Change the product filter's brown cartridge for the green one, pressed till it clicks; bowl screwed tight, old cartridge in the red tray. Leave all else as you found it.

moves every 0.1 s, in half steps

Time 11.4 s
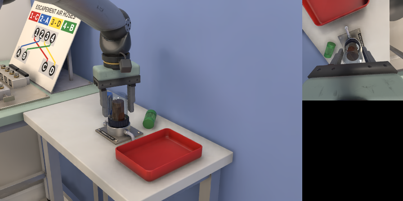C523 R474598458500600500406500467060e438506382

R500500500500604500500
R500500500500602500500e483496513
R500502500500602500500
R500500500500602500500
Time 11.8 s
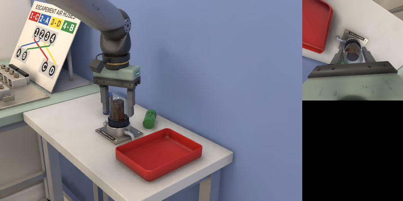C523 R474598458500600500411500545060e433504385

R500498500500602500500
R500500500500604502500
R500502500500604502500
R500500500500602500500
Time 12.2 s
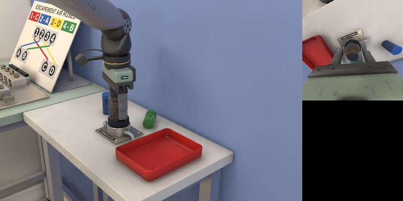C523 R474598458499600500470500595060e428503389

R500500500500602500500
R500500500500604500500
R500500500500604500500
R500500500500602500500
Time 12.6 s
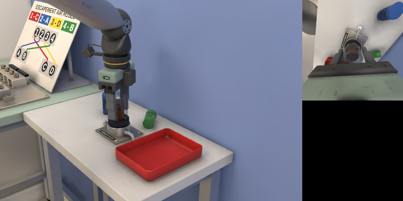C523 R474598458500600500547500588060e423503392

R500500500500602500500e485500513
R500500500500602500500
R500500500500602500500
R500502502498604500500
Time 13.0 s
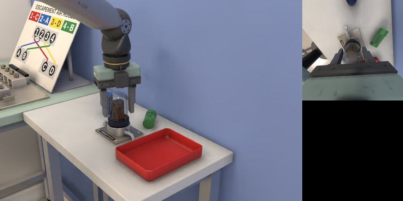C523 R474598458500600501596500528060e419503396

R500502500498604500500
R500500500500602500500
R500498500500598498500
R500500500500564500500
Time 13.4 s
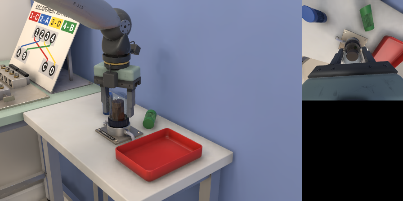C523 R474598458500600500588500452060e414503400

R498502500500522500500
hold
R500500500
R502500500500500500460
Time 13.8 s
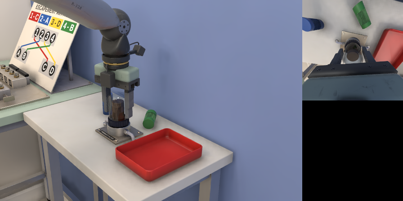C523 R474598458500600500582500443060e414503400

R500500500500500500460
R500500500500500500460
R500500498500498500490
R500500498500494500490
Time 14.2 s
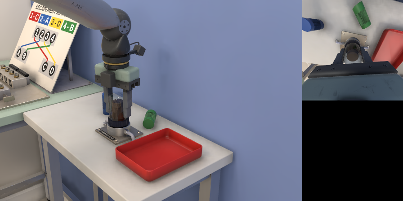C523 R474598458500600500583500444048e414503400

R500500498500460500490
R500500500500420500500
R500500498500400500500
R500498498500396500500e525494479
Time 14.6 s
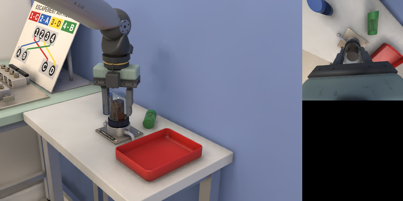C523 R474598458500600500600500491048e417503398

R500498498500396500500
R500498498500396500500
R500498498500396500500
R500498498500396500500
